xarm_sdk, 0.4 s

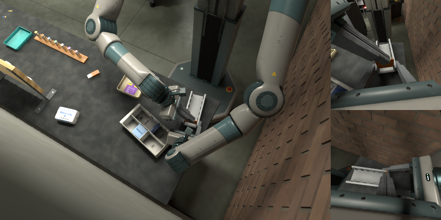R 489 149 919, -12 54 -83, 98 22 0, 1. L 486 147 871, -76 -17 -63, -22 98 0, 69. Camera 799 272 1824, -30 -24 -92, -49 87 -7
right.set_servo_cartesian([489.3, 148.5, 919.5, -179.9, -34.0, 102.6])
right.set_gripper_position(6)
left.set_servo_cartesian([486.2, 146.7, 870.5, -179.8, -51.0, -167.4])
left.set_gripper_position(459)

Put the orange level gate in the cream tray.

right.set_servo_cartesian([489.3, 147.9, 940.1, -179.9, -33.9, 102.6])
right.set_gripper_position(0)
left.set_servo_cartesian([486.1, 146.9, 870.4, -179.8, -51.0, -167.4])
left.set_gripper_position(394)
